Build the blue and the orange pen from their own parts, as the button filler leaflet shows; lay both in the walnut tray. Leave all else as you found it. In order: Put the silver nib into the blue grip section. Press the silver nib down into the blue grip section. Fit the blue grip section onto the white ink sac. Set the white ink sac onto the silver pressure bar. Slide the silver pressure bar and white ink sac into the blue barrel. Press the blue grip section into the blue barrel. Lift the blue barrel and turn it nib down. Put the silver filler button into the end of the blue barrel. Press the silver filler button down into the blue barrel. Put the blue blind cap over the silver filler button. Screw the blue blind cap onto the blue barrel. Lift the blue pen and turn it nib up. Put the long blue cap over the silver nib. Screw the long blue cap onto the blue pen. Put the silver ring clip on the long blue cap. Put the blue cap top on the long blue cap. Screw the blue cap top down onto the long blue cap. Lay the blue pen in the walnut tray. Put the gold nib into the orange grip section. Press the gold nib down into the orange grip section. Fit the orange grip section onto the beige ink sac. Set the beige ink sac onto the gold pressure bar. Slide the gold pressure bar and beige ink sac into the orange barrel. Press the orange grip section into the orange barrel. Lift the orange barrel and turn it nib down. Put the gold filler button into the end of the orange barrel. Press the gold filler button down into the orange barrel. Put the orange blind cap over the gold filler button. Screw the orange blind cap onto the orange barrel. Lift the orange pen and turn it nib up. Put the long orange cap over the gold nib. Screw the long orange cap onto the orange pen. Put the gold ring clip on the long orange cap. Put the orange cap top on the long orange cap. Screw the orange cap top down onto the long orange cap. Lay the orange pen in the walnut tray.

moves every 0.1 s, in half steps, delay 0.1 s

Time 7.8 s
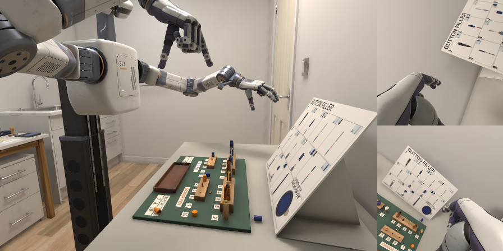C512 R497492384500600500598500478072t515488623i515605624m506544575r490540567l479539560e421485338 L580528490555583495445540573096t515512623i523394624m506394625r490460566l479461560e501509580

L471520488518552442500
L456520485520552442500
L444524484518552442500
L434524484516552446500
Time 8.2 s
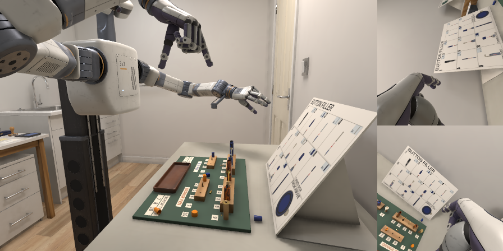C512 R497492384500600500598500478072t515488623i515605624m506544575r490540567l479539560e421485338 L573532486582552477501540592096t515512623i523394624m506394625r490460566l479461560e492513590

L421524487516552448500
L413522487513550451500
L408524491509548455500
L410522495506546460500e475498521
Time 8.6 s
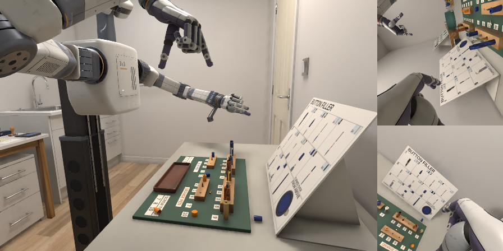C512 R497492384500600500598500478072t515488623i515605624m506544575r490540567l479539560e421485338 L557536483584528454541524588096t515512623i523394624m506394625r490460566l479461560e486514594

L413520500503542464500e479490521
L419518502501538468500
L425516503500532474500
L435512505499528480500
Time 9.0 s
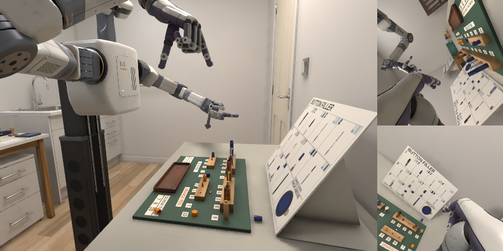C512 R497492384500600500598500478072t515488623i515605624m506544575r490540567l479539560e421485338 L537540482570507429571507570096t515512623i523394624m506394625r490460566l479461560e479513600

L447508504498522484500
L461508504500516488500
L475504503499510494500
hold
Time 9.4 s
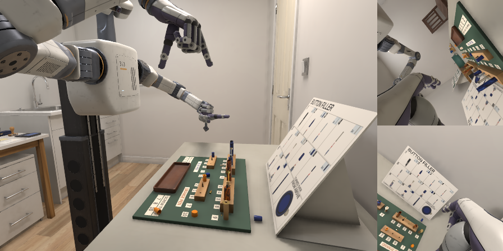C512 R497492384500600500598500478072t515488623i515605624m506544575r490540567l479539560e421485338 L528541483562500421579500562096t515512623i523394624m506394625r490460566l479461560e477513601

L498500500500502500500
hold
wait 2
R500500502
R501504508504500501500
